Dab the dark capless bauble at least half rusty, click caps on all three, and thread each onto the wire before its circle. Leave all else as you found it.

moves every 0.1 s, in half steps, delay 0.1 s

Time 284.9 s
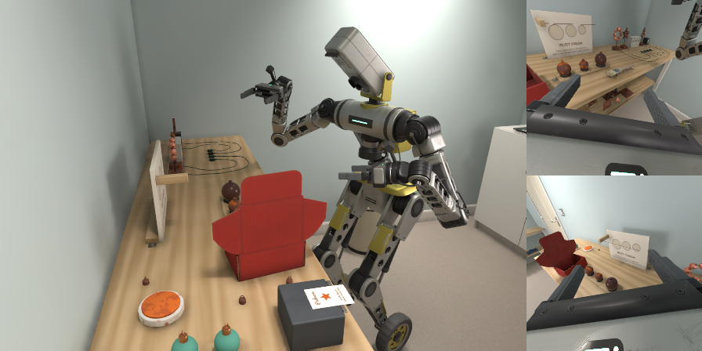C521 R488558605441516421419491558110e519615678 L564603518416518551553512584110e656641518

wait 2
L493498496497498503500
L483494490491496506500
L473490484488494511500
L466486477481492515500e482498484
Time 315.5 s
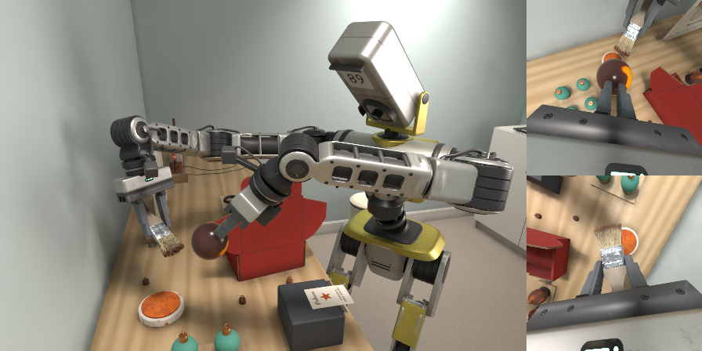C521 R440601421517598485433500426037e465571488 L478585397438575526540501592010e583556382

R468566504523500525500
R467568502523500525500
R467566502521500526500
R478568501514500517500
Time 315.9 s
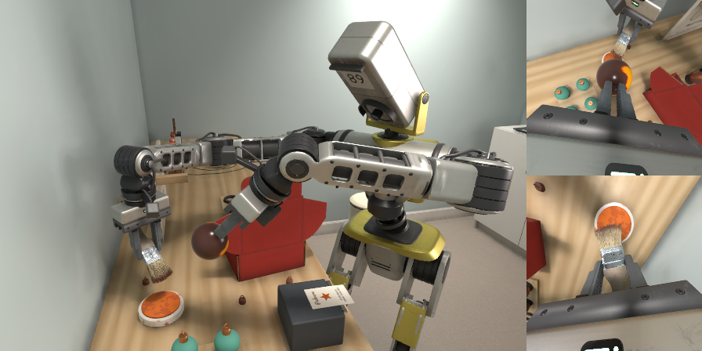C521 R432617421495600504433500426037e466575483 L478585397439575526540501592010e583556382

R490568502508500508500
R496556501503500503500
R500538498
R500520500
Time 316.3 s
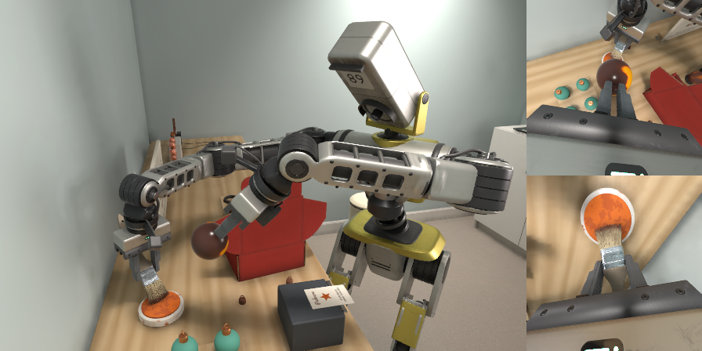C521 R430629422491599508433500426037e467579482 L478585397439575526540501592010e583556382

hold
hold
R502502500
hold
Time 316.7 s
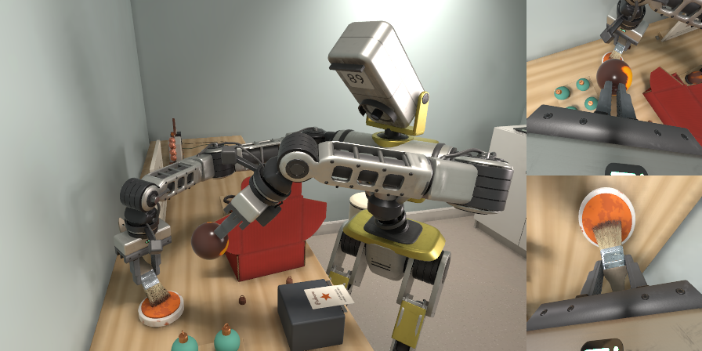C521 R430630422491599507432500426037e466580482 L479585397439575526540501592010e583556382

R500502500
R500502500
R500504500
hold
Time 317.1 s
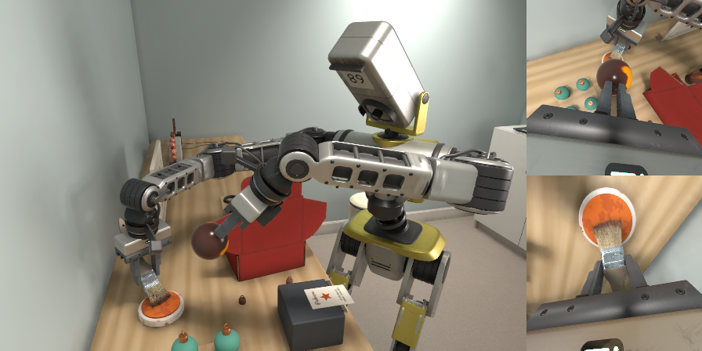C521 R430630422491599507432500426037e467580482 L479585397439575526540501592010e583556382

hold
R500502500
hold
hold
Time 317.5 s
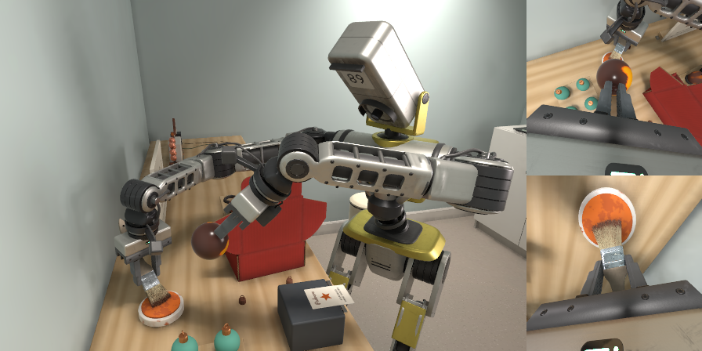C521 R430631422491599507432500426037e467581482 L479585397439575526540501592010e583556382

hold
R500486500
R502468500
R506442499497500497500
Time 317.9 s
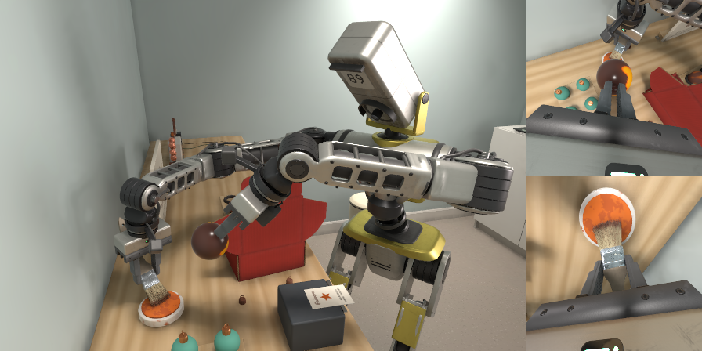C521 R430628422491599508433500426037e466579482 L478586397439575526540501592010e583556382

R514424497492500492500
R522420499486500483500
R532424496480500476500
R536424495477500475500
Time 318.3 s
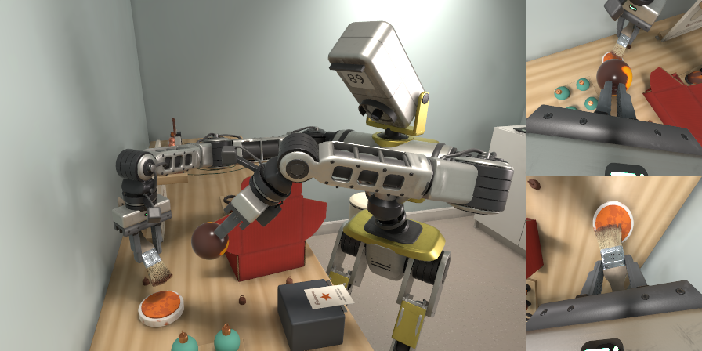C521 R435611421503600497433500426037e466573485 L478585397439575526540501592010e583556382

R536424495477500475500
R536424495477500473500
R536424495477500473500
R536422495475500475500
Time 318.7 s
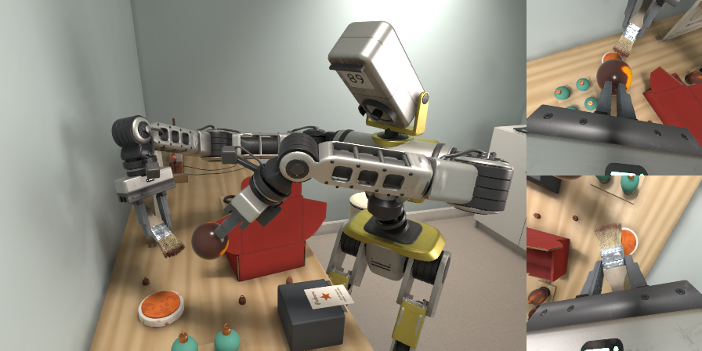C521 R443594420522595480433500426037e465570488 L478586397439575526540501592010e583556382

R536424495477500475500
R537432491478500477500
R538448487480500478500
R533480484488500486500
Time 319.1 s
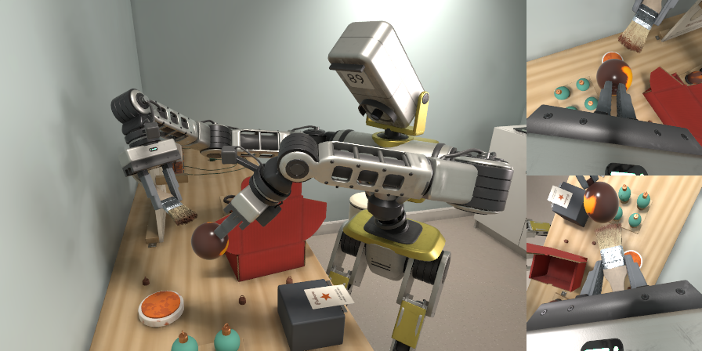C521 R450581419536587466433499426037e465568490 L479585397439575526540501592010e583556382

R526510481
R527530475500500498500
R527532475 L500500500495506503500
R510500491 L500500500472532513500
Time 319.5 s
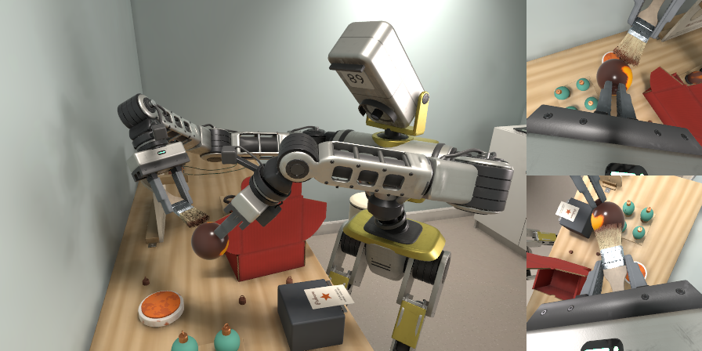C521 R456583414540584463433500426037e464571490 L479586396439575525540502592010e583556382

R496470507 L500498502453558519500
R504488499 L500498500464544515500
R517520484 L500500500481522509500
R503506495500500500500 L500502500470536513500
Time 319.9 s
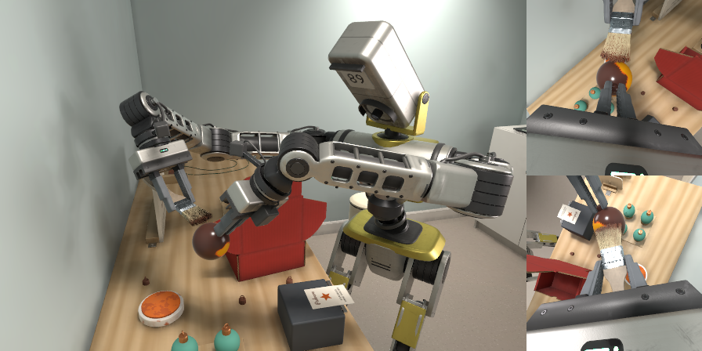C521 R458582413540584463433500426037e465570489 L479585397438574525563528572010e583558381

R485480516 L500500500453556519500
R492498510 L500498500464542515500
R507528494 L500500500483522506500
R501508498 L500502498472536511500
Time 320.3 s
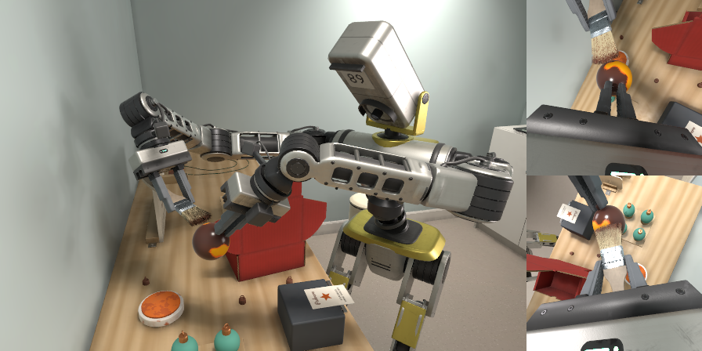C521 R457583414540584463433500426037e464571490 L479585397438574525576549542010e583560381

R494474508 L498500500453558519500
R506488499 L500498502465542517500
R517520486 L500500500481520509500
R503508495 L500500498470536511500
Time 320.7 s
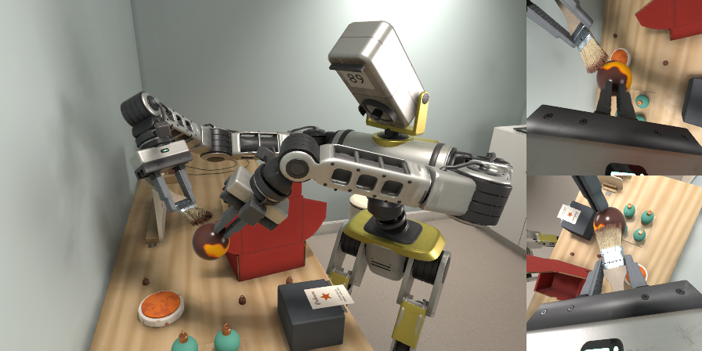C521 R458582413540584463432500426037e464571490 L479585397438574525577563505010e583561381

R485480514 L500498502453558519500
R494498508 L500500502464544515500
R509528494 L500500500481522509500
R501510498 L500502498470534513500
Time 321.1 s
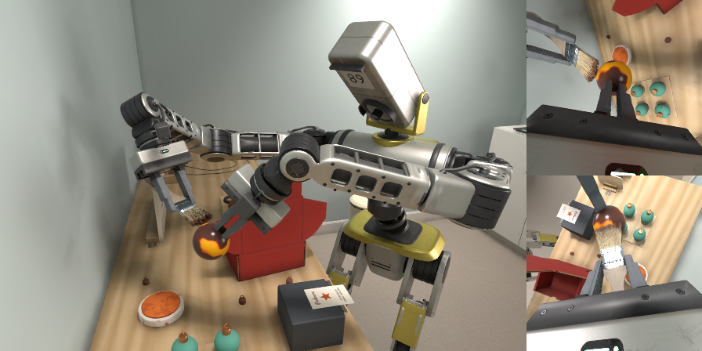C521 R458583414540584463433500426037e464571490 L479585397438574526566567466010e582562381

R492474508 L500500500453556519500
R503488497 L500498502464544515500
R517518484 L500500500481522507500
R505508495 L500502498470536511500
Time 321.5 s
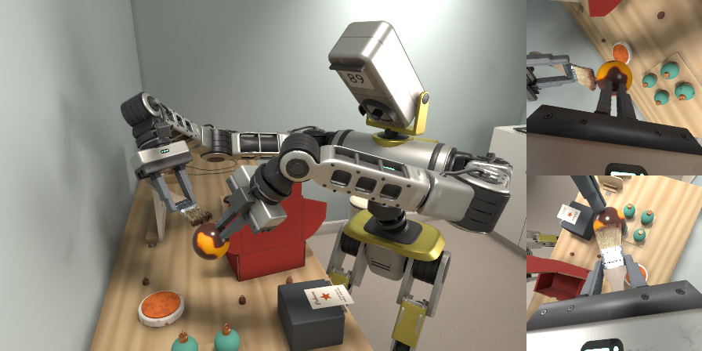C521 R458582413540584463432500426037e464571490 L479585397438574526544560434010e582564381

R487480513 L500498500453558519500
R492498508 L500498502464542515500
R505530495 L500500500487516505500
R493518506
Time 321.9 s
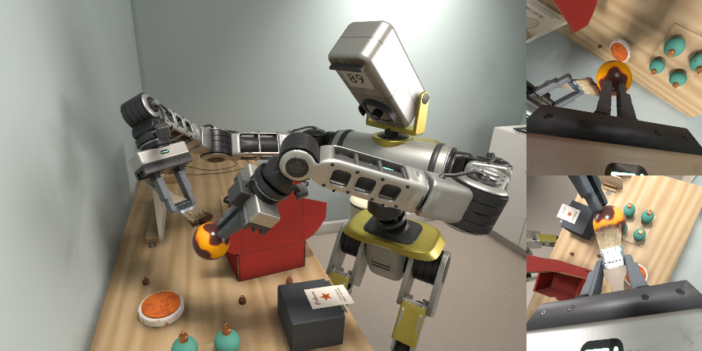C521 R458584413540584463433500426037e464573490 L479585396439575525516543411010e582564381

R471484525 L499500502500500502500
R465472533
R469478526
R478486518
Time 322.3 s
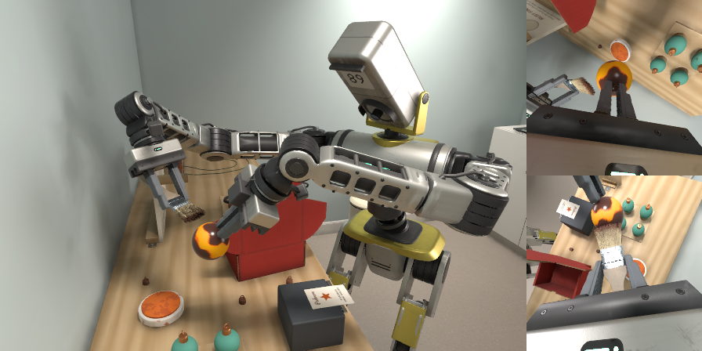C521 R452581418541584463432500426037e464571492 L478585397438574525516544411010e582565381

R484490512
R492494508
hold
R500500500
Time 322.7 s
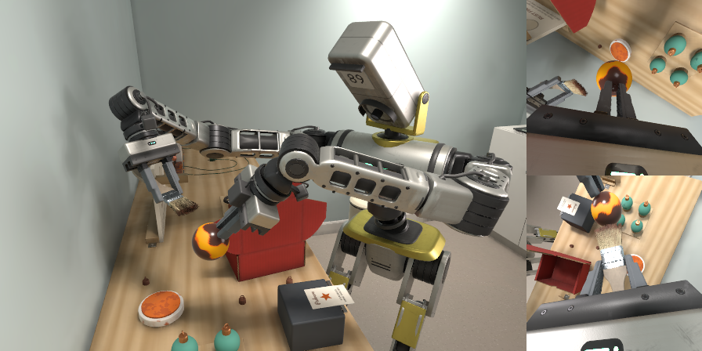C521 R449579421541584463433500426037e464569492 L478585397438574525516544411010e582565381

hold
R500502498 L500500500504496499500
R496510499503500503500 L500500500517480492500
R490524500508500508500 L500500500530464489500
R482540500514500515500 L500500500526472496500
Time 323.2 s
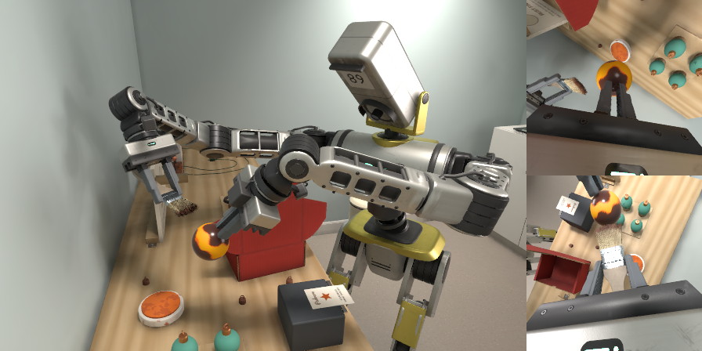C521 R449580421540584464432500426037e464569491 L478586397438574525523548415010e582564381

R476554502517500521500 L501504498514490507500
R471564501520500522500 L503508497509500519500
R467568502522500523500 L504508499511500528500e544534469
R467568502523500525500e503506487 L504510499514500532500e546546468
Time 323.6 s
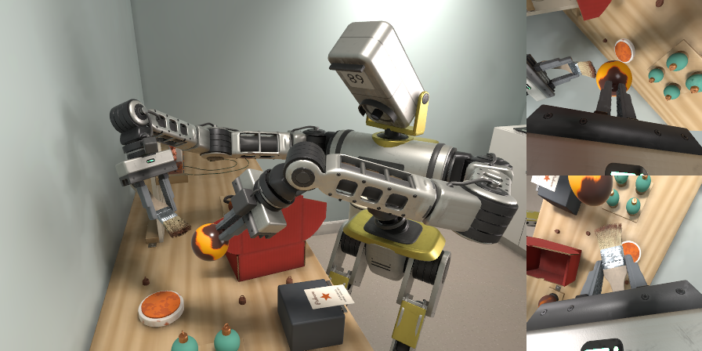C521 R444591421528593475433500426037e465570490 L479586397432568528530560426010e586568378

R467568502523500527500e503506489 L504510499514502534500
R468568504523500525500 L504508499514502534500
R468568504523500525500 L505510497514500534500
R467566502523500525500 L505508497514500534500
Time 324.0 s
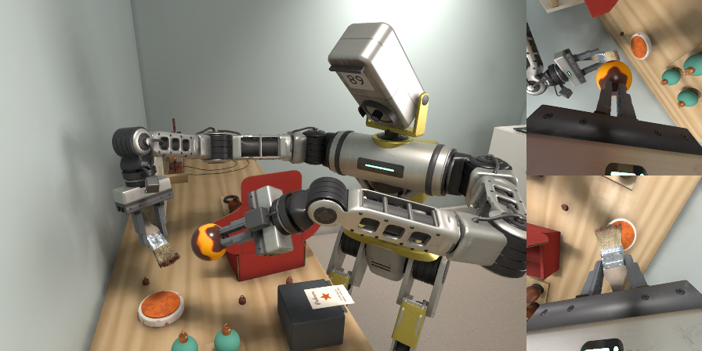C521 R437606421509599492433500426037e465572486 L480589396418546534513573433010e595580372

R469566501522500523500 L506508499511500530500
R478568501514500517500 L506506499509500522500
R488568501506500509500 L504502499506500515500
R496556501503500503500
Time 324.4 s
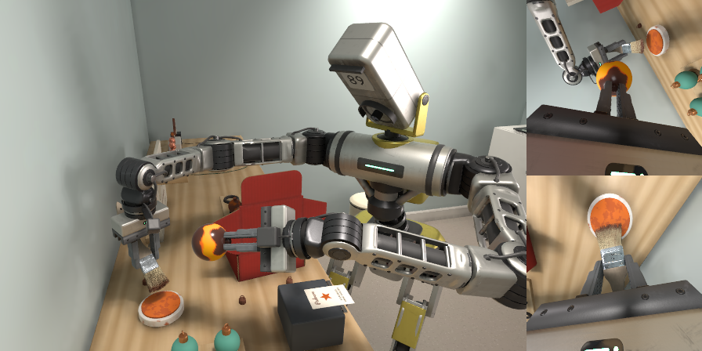C521 R431621422493600507433500426037e467576482 L481590396410524537497580440010e600593371

R500538500 L500500500500500502500
R502518500
R500508500
hold
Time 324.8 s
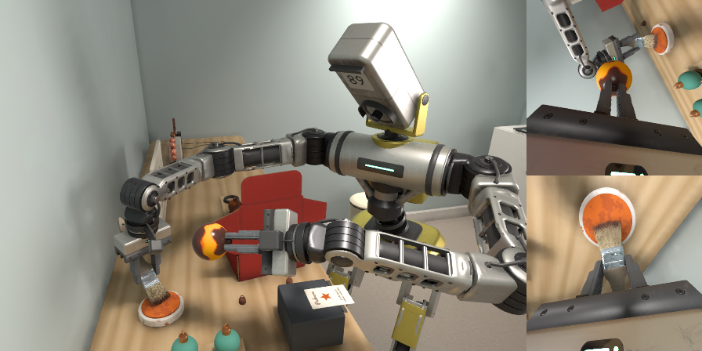C521 R430630422491599508433500426037e467580482 L481590396410521537494580441010e601595372

R500502500
hold
R500502500
hold
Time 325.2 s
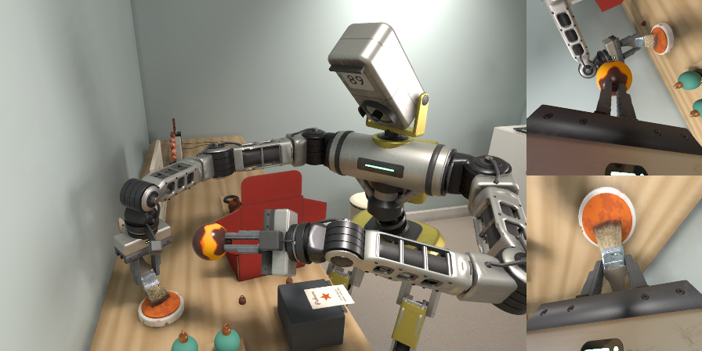C521 R430630422491599508433500426037e467580482 L481590396410521537494580441010e601595372

R502504500
hold
hold
R500502500
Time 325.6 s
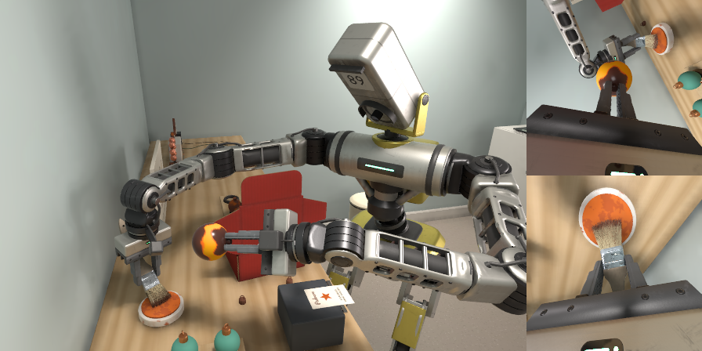C521 R430631422491599508433500426037e467581482 L481590396410521537494580441010e601595372

hold
hold
R500502500
hold
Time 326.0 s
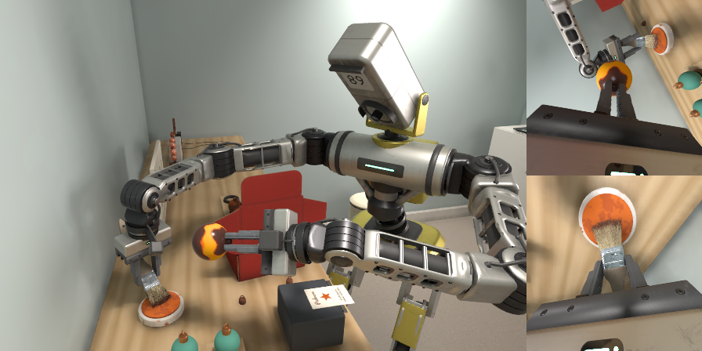C521 R430631422491599508433500426037e467581482 L481590396410521537494580441010e601595372

hold
hold
R500486500
R500466500
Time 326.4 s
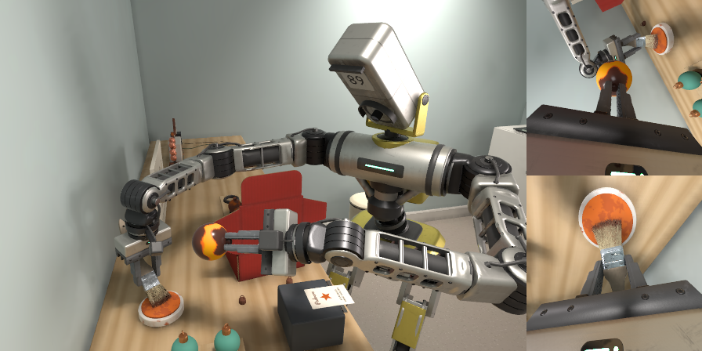C521 R430631422491599508433500426037e467581482 L481590396410521537494580441010e601595372

R506442499495500495500
R512430499489500488500
R518432500483500481500
R524440498480500476500
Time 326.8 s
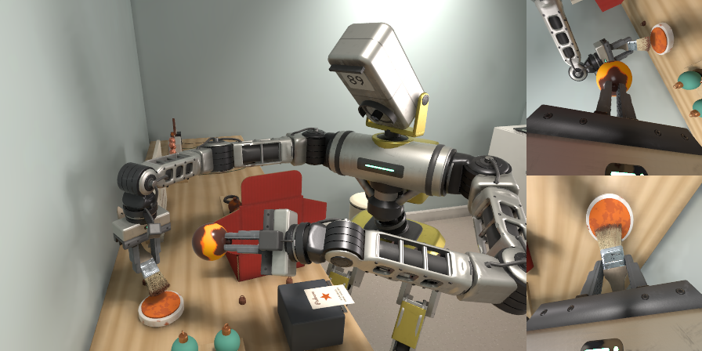C521 R432620421495600504433500426037e466576483 L481590396410521537494580441010e601595372

R528446497477500473500
R528446497475500473500
R528446497475500473500
R528444497475500473500
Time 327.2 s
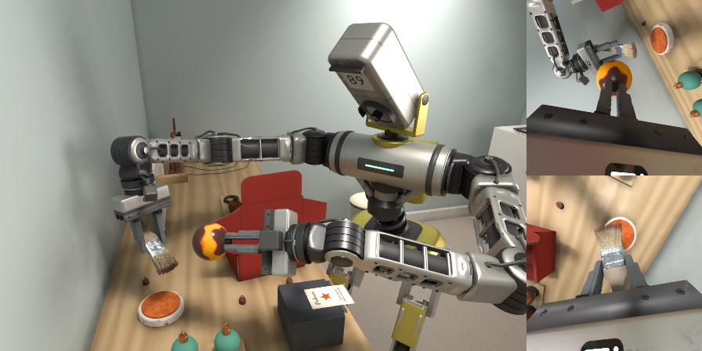C521 R437608421514598487433500426037e465574488 L481590396410521537494580441010e601595372

R528444497477500473500
R528444497477500473500
R528444497477500473500
R528446497477500475500
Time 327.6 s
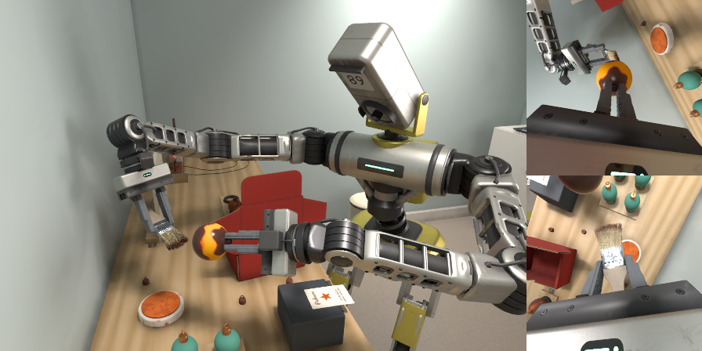C521 R444594420536588468433500426037e464573493 L481590396410521537494580441010e601595372

R530452495477500475500
R531460491480500478500
R529484485487500487500
R528508479494500493500
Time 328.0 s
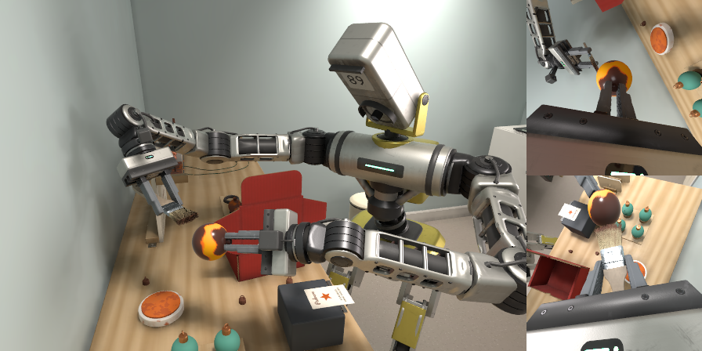C521 R450585419549575456433500426037e463574495 L481590396410521537494580441010e601595372

R532524472
R532526470 L500500500508498498500
R510498489 L500500500541490484500
R490472509 L500500502569484471500
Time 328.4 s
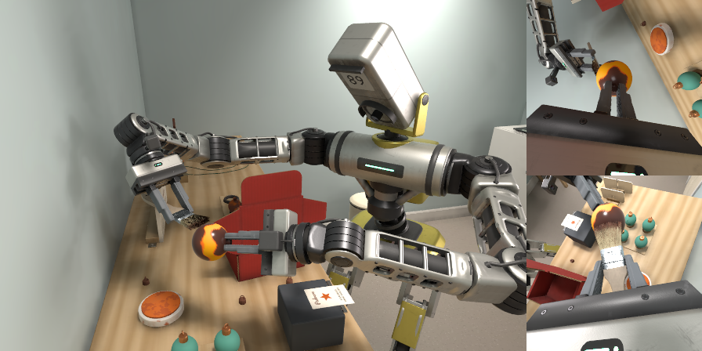C521 R456588414551573454433500426037e463578495 L481590395410521537495582442010e601595372

R500488500 L500498500553488479500
R519516483 L500502500526494490500
R505506495 L500502498543490481500e505484497
R483484516 L500498500569484471500
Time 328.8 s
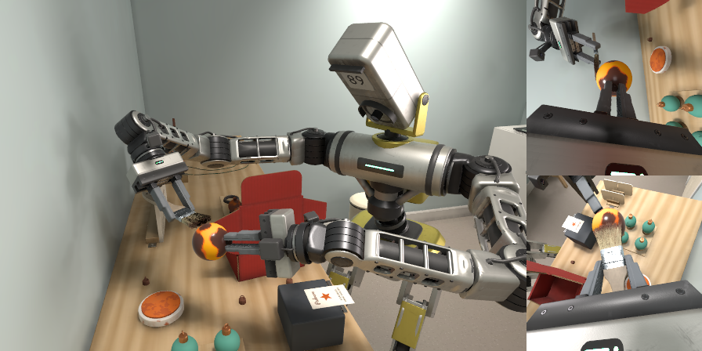C521 R457587413551573454433500426037e463577494 L481591396410521537512596476010e602593371

R492500510 L500498500553488479500
R510528491 L500502500526494490500
R503508495 L500500498543490483500
R488474511 L500498502570484473500
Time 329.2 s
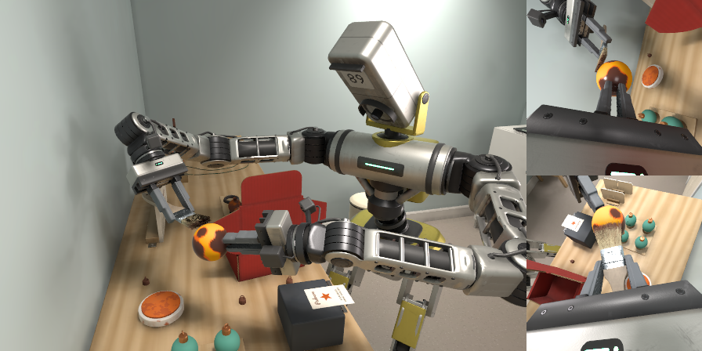C521 R457588414551573454433500426037e463578495 L481591395410521537527595513010e602590370

R502488501 L500498500553488479500
R519516483 L500500500526494488500
R505506495500500500500 L500502500543490481500
R483482516 L500498502570484473500e501470496
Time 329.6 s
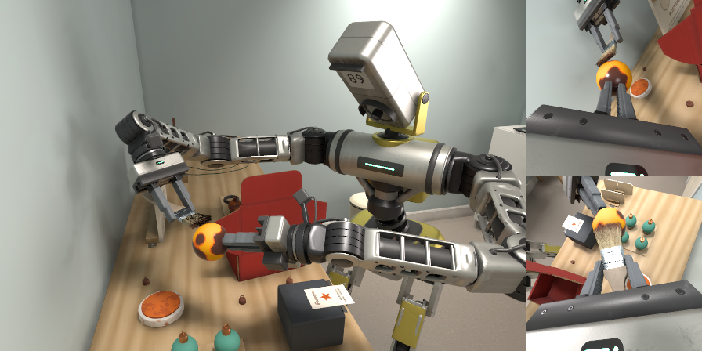C521 R458587413551573454433500426037e463577494 L481590395410521537539577551010e602586370

R492500510 L500498500553488479500
R510528491 L500500498526494488500
R503508495 L500502498543490481500
R488474511 L500500502570484473500
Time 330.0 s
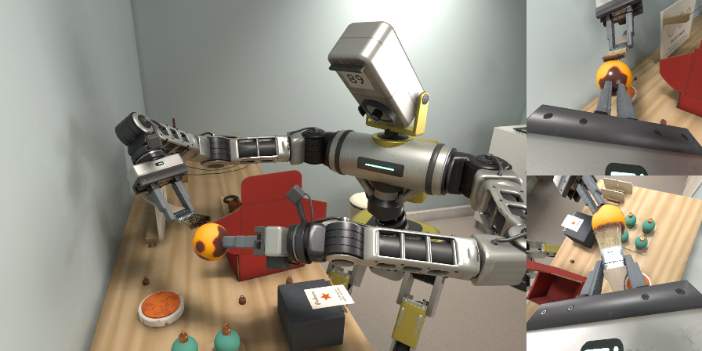C521 R457588414551573454433500426037e463578495 L481590395410521537543551575010e603583369

R502486501 L500498502551488480500
R519516483 L500500500524494490500
R505508495 L500500498543490481500
R483484516 L500500500569484471500
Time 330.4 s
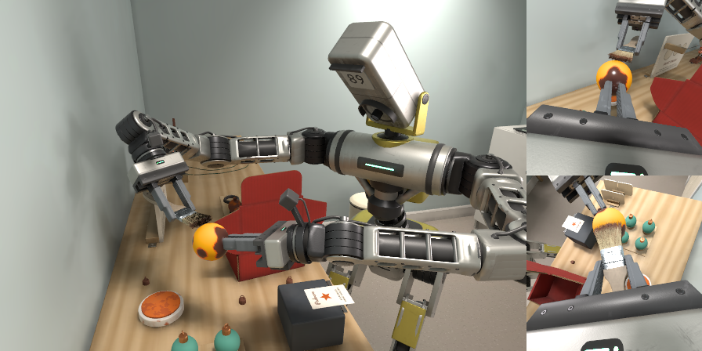C521 R458587413551573454433500426037e463578495 L481590396409521537540515590010e603580369

R492498510 L500498502553488479500
R508526492
R495520503 L500502498
R472492527
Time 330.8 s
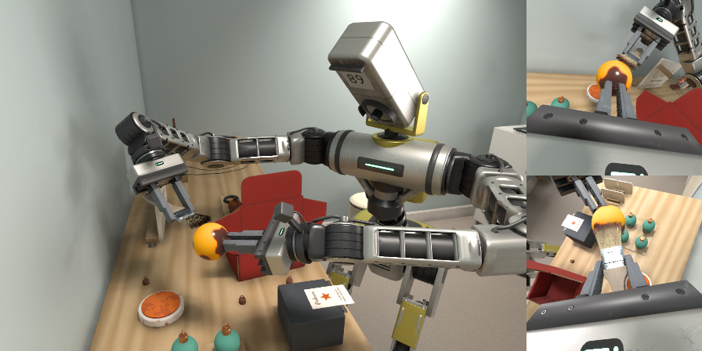C521 R457588414551573454433500426037e463578495 L481590396410521537533477592010e603577369

R463480536 L499498502500500500500
R468486528
R476492520
R485494514
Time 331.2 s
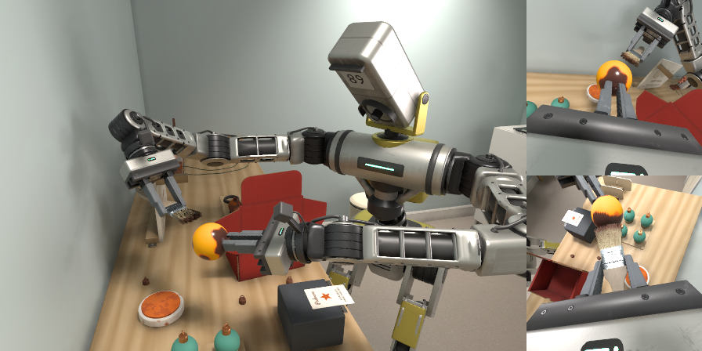C521 R450586420551573454433500426037e463576497 L481590396410521537533477592010e603577369

R492496508
hold
hold
hold
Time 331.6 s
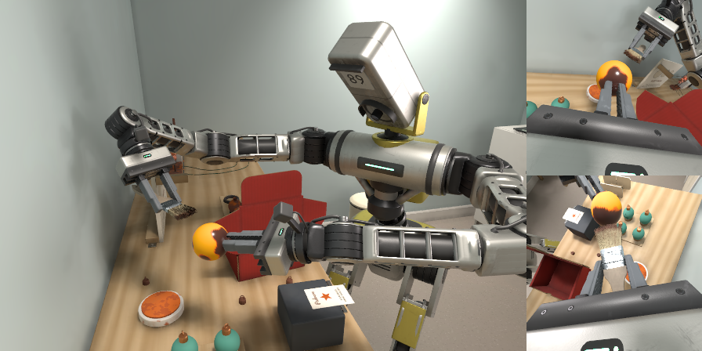C521 R448585422551573454433500426037e463575497 L481590396410521537533477592010e603577369

R496508499503500505500 L502500500539490484500
R492518500508500508500 L502500500575482470500
R485530499514500515500 L500500498556488476500
R481540498519500520500
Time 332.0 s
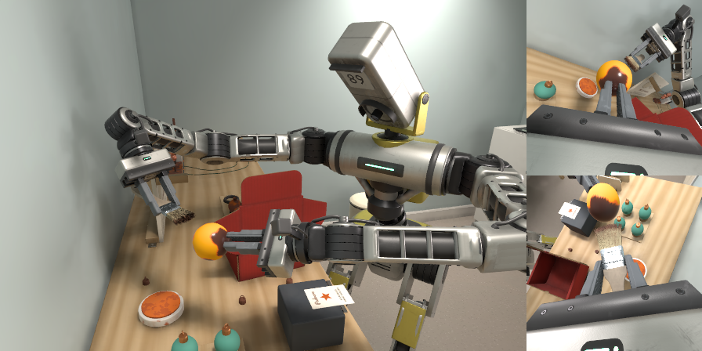C521 R447588422547577457433500426037e463575496 L481590396409521537520445581010e603575369

R479546499522500523500
R477548499523500527500
R475550500523500527500
R475550500523500527500
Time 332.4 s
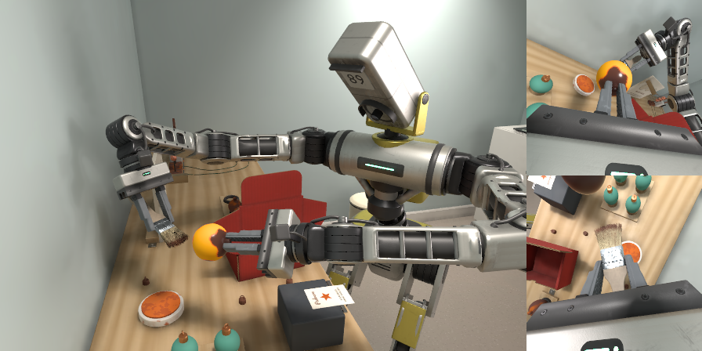C521 R442598422532590471433500426037e464574493 L481590395410521537519442579010e603575369

R473548500523500525500
R475546500525500525500
R473548500525500527500
R475548500523500527500
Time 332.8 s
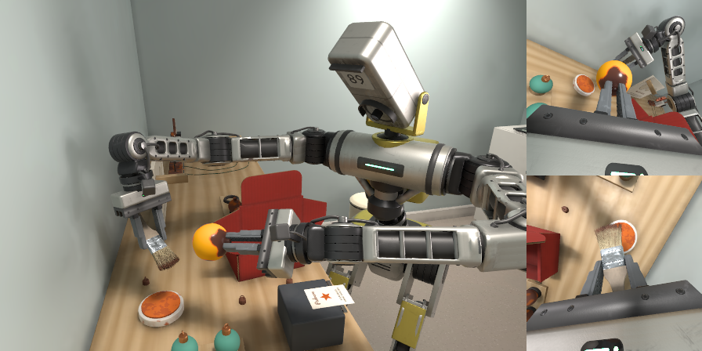C521 R436609422513598488433500426037e465574488 L481590395410521537519442579010e602575369

R475546500523500527500
R475548500523500525500
R482556500517500519500
R490564500509500510500
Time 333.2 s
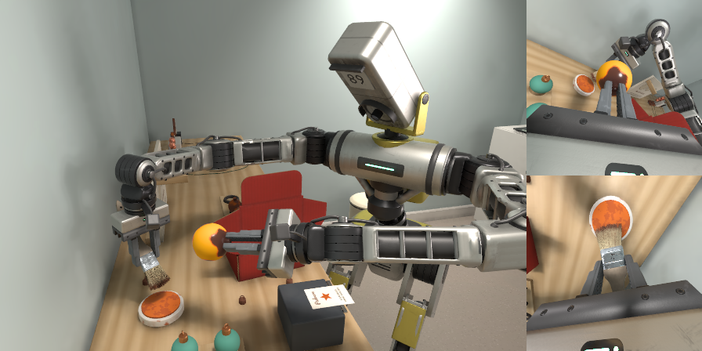C521 R431619422494600505433500426037e466576483 L481590395410521537519442579010e602575369

R496556501
R500540500
R500520500
hold
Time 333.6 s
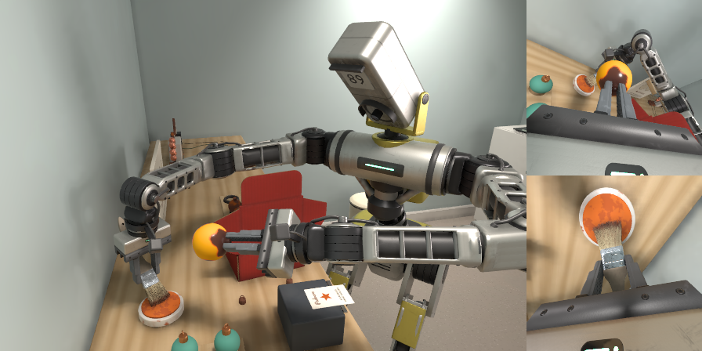C521 R430630422491599508433500426037e467580482 L481590396410521538520442579010e602575369

R500502500
hold
R500504500
hold
